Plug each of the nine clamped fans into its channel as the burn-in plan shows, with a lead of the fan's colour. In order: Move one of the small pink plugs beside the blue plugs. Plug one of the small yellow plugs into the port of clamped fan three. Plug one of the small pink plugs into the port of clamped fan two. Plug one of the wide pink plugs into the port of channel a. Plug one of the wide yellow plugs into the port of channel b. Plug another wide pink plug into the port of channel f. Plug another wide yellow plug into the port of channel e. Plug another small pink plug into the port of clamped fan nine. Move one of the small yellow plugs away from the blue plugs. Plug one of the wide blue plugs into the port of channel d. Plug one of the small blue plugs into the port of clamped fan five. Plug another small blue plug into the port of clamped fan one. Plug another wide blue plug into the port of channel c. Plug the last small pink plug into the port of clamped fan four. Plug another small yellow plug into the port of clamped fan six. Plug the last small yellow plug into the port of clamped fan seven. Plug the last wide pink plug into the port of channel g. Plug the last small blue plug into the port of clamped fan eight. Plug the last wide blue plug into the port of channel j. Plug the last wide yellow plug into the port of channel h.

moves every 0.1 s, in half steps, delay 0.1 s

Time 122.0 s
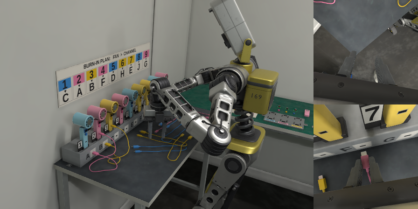C523 R498693660454586524546500589016e582633687 L507648516500600500599500514042e555623471

R492500503
R489500504
R489502506
R491504506
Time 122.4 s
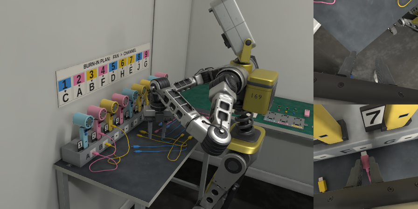C523 R496694661454586524546500589016e581633686 L506648516500600500599500514042e555623471

R491504506
R489502504
R489500506
R487500506
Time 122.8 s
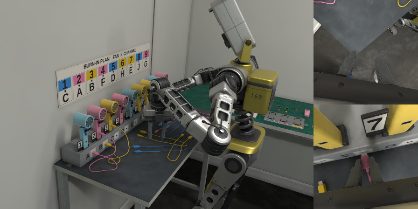C523 R495694662454586524546500589016e581633685 L507648516500600500599500514042e555623471

R483500509500500502500
R481500509
R480500512
hold
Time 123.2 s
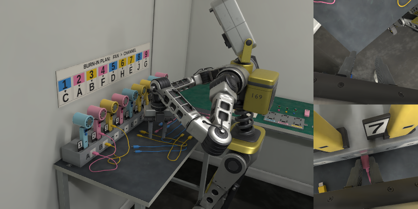C523 R494694663455586523546500589016e580633684 L507648516500600500599500514042e555623471

hold
R492500503
R498500500
R502500500
